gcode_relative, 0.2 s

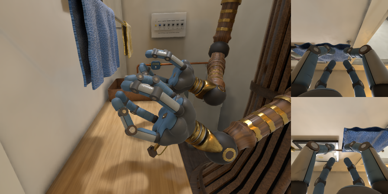R 538 112 1131, 88 0 47, -33 71 62, 47, tips 0 -34 180, 33 0 179, 0 34 179, -33 0 179. L 588 320 1092, 83 0 56, 40 71 -58, 41, tips 0 30 179, 31 0 179, 0 -30 179, -30 0 179. Base. Camera 534 632 1202, 3 -93 -36, -100 -2 -3

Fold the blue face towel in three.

T1 G91 G1 X2.8 Y1.8 Z0.1 A0.1 B-0.3 C-0.1 S47.7
